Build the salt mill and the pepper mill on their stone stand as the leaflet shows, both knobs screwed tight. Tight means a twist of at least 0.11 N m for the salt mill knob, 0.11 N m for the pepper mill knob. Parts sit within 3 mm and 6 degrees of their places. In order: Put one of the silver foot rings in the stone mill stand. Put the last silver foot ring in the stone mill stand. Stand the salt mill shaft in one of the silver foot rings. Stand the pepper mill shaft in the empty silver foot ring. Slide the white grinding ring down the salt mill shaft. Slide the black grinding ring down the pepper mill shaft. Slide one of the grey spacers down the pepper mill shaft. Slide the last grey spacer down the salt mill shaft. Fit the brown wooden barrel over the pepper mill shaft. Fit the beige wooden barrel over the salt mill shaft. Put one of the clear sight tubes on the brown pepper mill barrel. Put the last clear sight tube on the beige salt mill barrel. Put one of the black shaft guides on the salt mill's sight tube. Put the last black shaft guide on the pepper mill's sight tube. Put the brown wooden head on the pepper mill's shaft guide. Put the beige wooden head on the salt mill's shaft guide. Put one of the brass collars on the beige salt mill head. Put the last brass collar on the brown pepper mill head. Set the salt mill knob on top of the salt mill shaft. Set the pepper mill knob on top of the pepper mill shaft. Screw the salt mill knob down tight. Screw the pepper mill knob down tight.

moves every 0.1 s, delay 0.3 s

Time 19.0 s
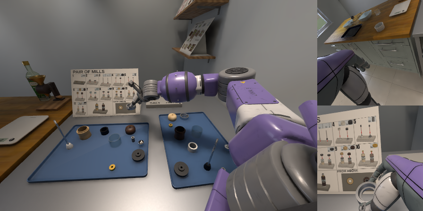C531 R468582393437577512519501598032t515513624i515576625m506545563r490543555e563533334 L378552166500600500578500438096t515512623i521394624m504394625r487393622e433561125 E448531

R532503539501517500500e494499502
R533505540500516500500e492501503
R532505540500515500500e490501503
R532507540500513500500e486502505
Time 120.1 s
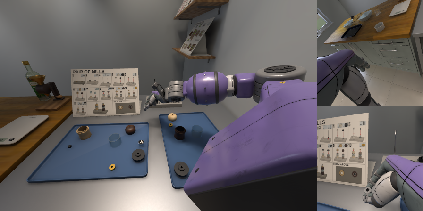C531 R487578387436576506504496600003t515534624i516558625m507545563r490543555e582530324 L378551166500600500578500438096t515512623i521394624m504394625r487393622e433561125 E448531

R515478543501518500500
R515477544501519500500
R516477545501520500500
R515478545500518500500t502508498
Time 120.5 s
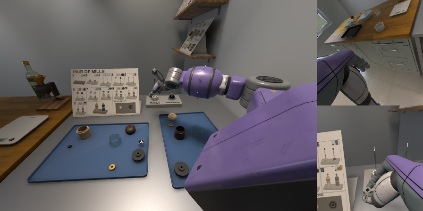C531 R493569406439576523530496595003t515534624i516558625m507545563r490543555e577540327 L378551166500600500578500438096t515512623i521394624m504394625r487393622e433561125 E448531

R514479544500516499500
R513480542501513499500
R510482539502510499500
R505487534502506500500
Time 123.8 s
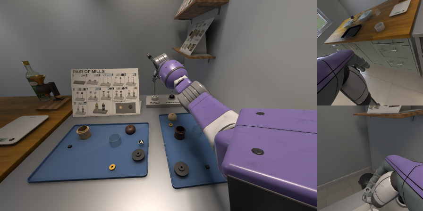C531 R496567444451578540562499578003t516533624i516558625m507545563r490543555e534548338 L378551166500600500578500438096t515512623i521394624m504394625r487393622e433561125 E448531

R500536500e501510497
R500529500e500507498
R501523500
R499516500
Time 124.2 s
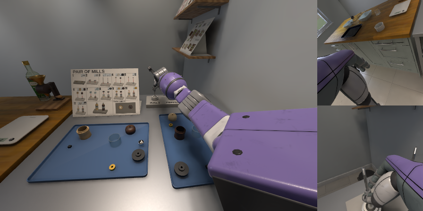C531 R496584444451577540562499578003t516533624i516558625m507545563r490543555e535555336 L378551166500600500578500438096t515512623i521394624m504394625r487393622e433561125 E448531

R500509500
hold
R500501500
hold
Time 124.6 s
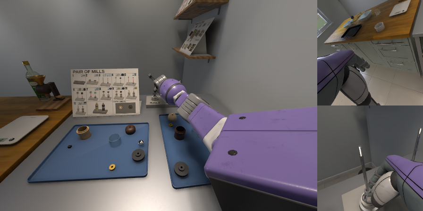C531 R496591444451577540562499578003t516533624i516558625m507545563r490543555e534557336 L378552166500600500578500438096t515512623i521394624m504394625r487393622e433561125 E448531

hold
hold
hold
hold
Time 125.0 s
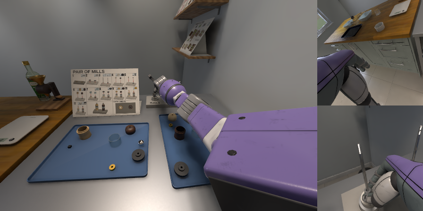C531 R496591444451577540562499578003t516533624i516558625m507545563r490543555e534557336 L378551166500600500578500438096t515512623i521394624m504394625r487393622e433561125 E448531

Rt500505499i500495499
Rt500501500i500499500
Rt500499500i500501500
Rt500498500i500501500
Rt500498500i500502500
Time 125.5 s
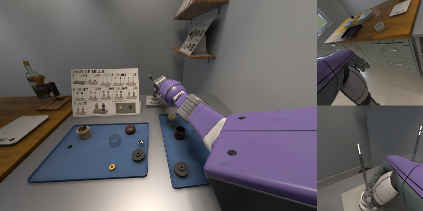C531 R496591444451578540562499578003t516533624i516558626m507545563r490543555e534557336 L378551166500600500578500438096t515512623i521394624m504394625r487393622e433561125 E448531

R500499499t500497500i500503500
R502496498t500493500i499508500m500499503r500499503
R505492496t499488500i499513500m500500504r500499505
R509488494t499484500i499517500m500497506r500499506
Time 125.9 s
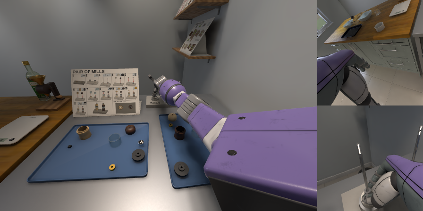C531 R496591444451578540562499578006t516531625i516559626m507545563r490543555e534557336 L378551166500600500578500438096t515512623i521394624m504394625r487393622e433561125 E448531

R511485492t500482500i500518500m499499507r500499505
R513488489500499500500t500485500i500516500m499500506r500499505
R516493485m500501505r500499504
R523494477499497500500r500499503
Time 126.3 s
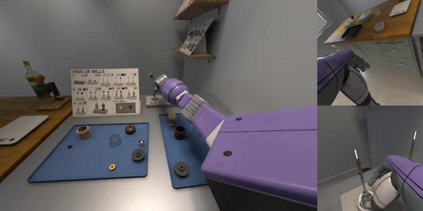C531 R498588442451577540562499578023t515520625i515572626m507544567r490542560e539558335 L378552166500600500578500438096t515512623i521394624m504394625r487393622e433561125 E448531

R527494468499494501500
R527494461500489501500e571463483
R525495457500485500500e567430481
R522498454499483500500e548412478
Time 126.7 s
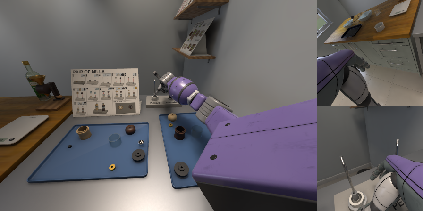C531 R505584435450578539561499579045t515505625i515588626m506543574r490540565e554558333 L378552166500600500578500438096t515512623i521394624m504394625r487393622e433561125 E448531

R524499451499482501500
R523500451498481501500
R526499452498481501500
R526499452498481501500
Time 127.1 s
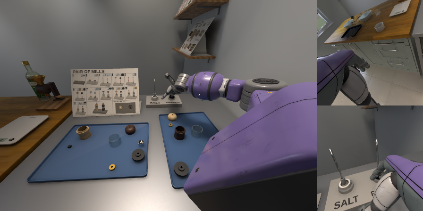C531 R516582417444577530545498589046t515505625i515588626m507543574r490540566e581533325 L378551166500600500578500438096t515512623i521394624m504394625r487393622e433561125 E448531

R526499452499481500500
R526499451499480500500
R524499451499481501500
R523499453499482501500
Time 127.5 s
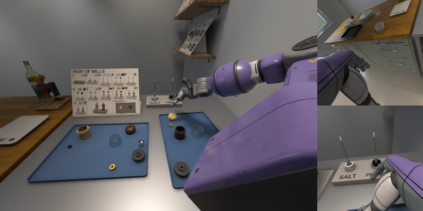C531 R525582396437577513520499598046t515505625i515588626m507543574r490540566e589510313 L378551166500600500578500438096t515512623i521394624m504394625r487393622e433561125 E448531

R522500455499484500500
R517504459499488500500
R509508466500492500500
R501512474500494500500
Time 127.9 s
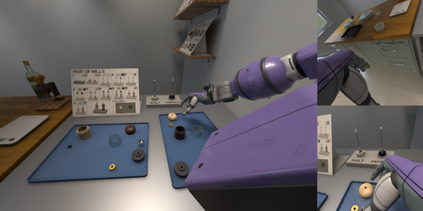C531 R536581375436577496493500600046t515505625i515588626m507543574r490540566e594500300 L378551166500600500578500438096t515512623i521394624m504394625r487393622e433561125 E448531

R494515484
R492514491
R494509496
R497504499
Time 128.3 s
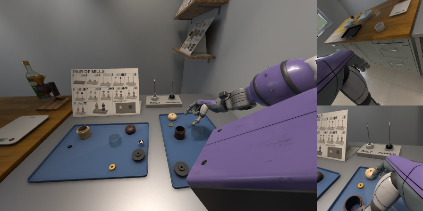C531 R540585359437577487479500598046t515505625i515588626m507543574r490540566e599500293 L378551166500600500578500438096t515512623i521394624m504394625r487393622e433561125 E448531

R499501500500499500500
hold
hold
R497503500
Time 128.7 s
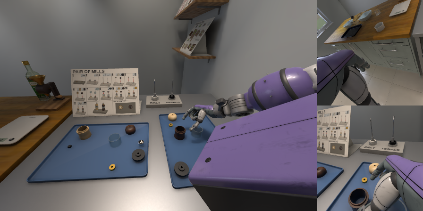C531 R537589357437577486479500598046t515505625i515588626m507543574r490540566e600503293 L378551166500600500578500438096t515512623i521394624m504394625r487393622e433561125 E448531

R494507499
R490513498500501501500
R487517498
R486517497
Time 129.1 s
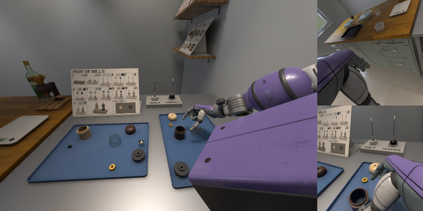C531 R537589357437577486478500598046t515505625i515588626m507543574r490540566e600503294 L378551166500600500578500438096t515512623i521394624m504394625r487393622e433561125 E448531

R489513498
R492509498
R496505499
R499503500
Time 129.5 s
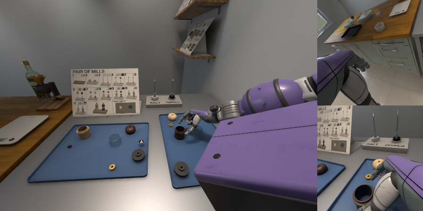C531 R532595356437576486479500598046t515505625i515588626m507543574r490540566e603512295 L378551166500600500578500438096t515512623i521394624m504394625r487393622e433561125 E448531

R500501500
R500500500
hold
Rt500502500
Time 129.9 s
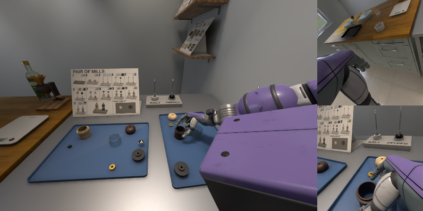C531 R530598356437576486479500598046t515505625i515588626m507543574r490540566e604516296 L378551166500600500578500438096t515512623i521394624m504394625r487393622e433561125 E448531

Rt500507500i500494500
Rt500511500i500491500
Rt500510500i500491500
Rt500500499i500501500
Rt500505499i500495499m500500499r500500499
Rt501510499i501490499m500500497r500500497
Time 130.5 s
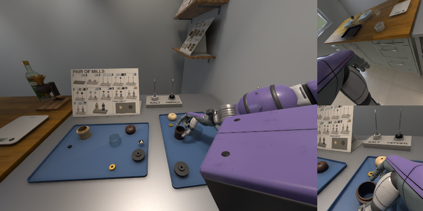C531 R530598356437576487479500598035t515512625i515582626m507543574r490540566e604516296 L378551166500600500578500438096t515512623i521394624m504394625r487393622e433561125 E448531

Rt501515499i501485498
Rm500500497r500500497
Rt500515498i501485498m500500497r500500497
Rm500500497
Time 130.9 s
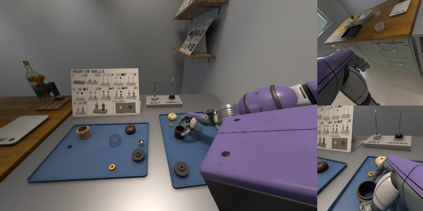C531 R530598356437576487479500598030t515516624i515579626m507543572r490540564e604516296 L378551166500600500578500438096t515512623i521394624m504394625r487393622e433561125 E448531

Rm500500497r500501497
R500499500m500500497r500501497
R500494500
R500490500m500500497r500501498
R500488501
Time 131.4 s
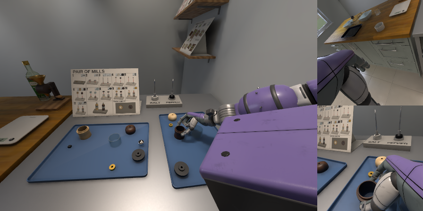C531 R530598356437576487479500598030t515516624i515578625m507543567r490541559e604516296 L378551166500600500578500438096t515512623i521394624m504394625r487393622e433561125 E448531

R500487503
R500486511499501500500t502515498m500501498r500501499
R500484521499502500500
R499480531500505500500
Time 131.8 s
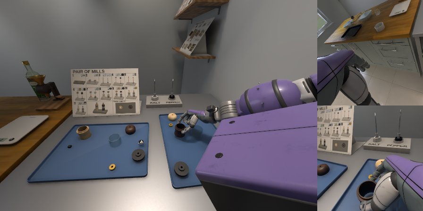C531 R530593356437576487479500598030t514516624i515578625m507543565r490542557e602510295 L378551166500600500578500438096t515512623i521394624m504394625r487393622e433561125 E448531

R499476538500510500500
R500475541500514500500
R500475541501518500500
R499477537501519500500
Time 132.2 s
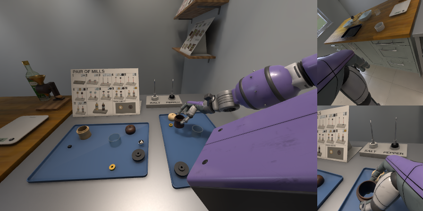C531 R530585369436576491487501599030t515516625i515578625m507544563r490543556e595503300 L378551166500600500578500438096t515512623i521394624m504394625r487393622e433561125 E448531

R499478534500519500500
R500478535500519500500e492498509
R499479534501519500500e491499511
R499479534501519500500e490501513
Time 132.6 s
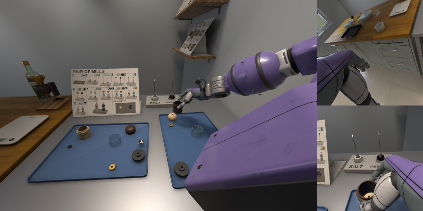C531 R529575386436576508514501599030t515516625i515578625m507544563r490543556e591500304 L378551166500600500578500438096t515512623i521394624m504394625r487393622e433561125 E448531

R499478535501519500500
R499478535500519500500
R498479536500519500500
R498479535501519500500
